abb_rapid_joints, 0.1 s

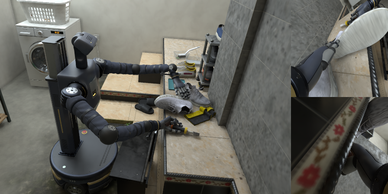R joints 78 37 -105 95 -33 -38 32, 702 -105 690, 98 -20 -9, 20 98 0, 34, tips 15 22 124, 24 71 125, 6 71 125, -10 41 66, -22 39 59. L joints 68 40 -49 64 95 -69 -44, 678 244 716, 11 -16 -98, -54 82 -19, 29, tips 56 -104 74, 27 -144 97, 4 -153 102, -18 -145 97, -40 -123 85. Torso joints 400. Base. Camera 588 -1182 1564, -9 85 -53, 99 14 6
T_ROB_R: MoveAbsJ [78.4,37.4,-105.4,95.0,-32.8,-38.3,32.2], vmax, fine, tool0;
T_ROB_R: g_MoveTo 33.9;
T_ROB_R: Set_thumb [15.4,22.2,124.4];
T_ROB_R: Set_index [23.9,71.4,125.3];
T_ROB_R: Set_middle [6.0,70.9,125.1];
T_ROB_R: Set_ring [-10.2,40.6,66.2];
T_ROB_R: Set_little [-21.7,38.9,59.4];
T_ROB_L: MoveAbsJ [68.0,40.1,-48.8,64.1,95.0,-69.3,-44.3], vmax, fine, tool0;
T_ROB_L: g_MoveTo 29.5;
T_ROB_L: Set_thumb [55.7,-104.0,74.3];
T_ROB_L: Set_index [26.8,-143.8,96.5];
T_ROB_L: Set_middle [4.5,-153.1,101.7];
T_ROB_L: Set_ring [-17.9,-145.0,97.2];
T_ROB_L: Set_little [-39.7,-122.6,85.1];
Set_torso [399.9];
Set_base [0.0,0.0,0.0];

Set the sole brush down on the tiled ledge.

T_ROB_R: MoveAbsJ [78.4,37.3,-105.4,94.7,-32.7,-38.2,32.2], vmax, fine, tool0;
T_ROB_R: g_MoveTo 24.8;
T_ROB_R: Set_thumb [15.4,27.2,124.4];
T_ROB_R: Set_index [23.9,66.4,125.2];
T_ROB_R: Set_middle [6.0,65.9,125.1];
T_ROB_R: Set_ring [-10.2,40.6,66.4];
T_ROB_R: Set_little [-21.4,38.9,59.4];
T_ROB_L: MoveAbsJ [68.4,39.7,-49.9,63.4,93.8,-70.4,-44.3], vmax, fine, tool0;
T_ROB_L: g_MoveTo 14.1;
T_ROB_L: Set_thumb [55.8,-104.3,74.5];
T_ROB_L: Set_index [27.8,-127.7,111.4];
T_ROB_L: Set_middle [4.5,-152.8,101.9];
T_ROB_L: Set_ring [-17.9,-145.3,97.1];
T_ROB_L: Set_little [-39.6,-122.3,85.4];
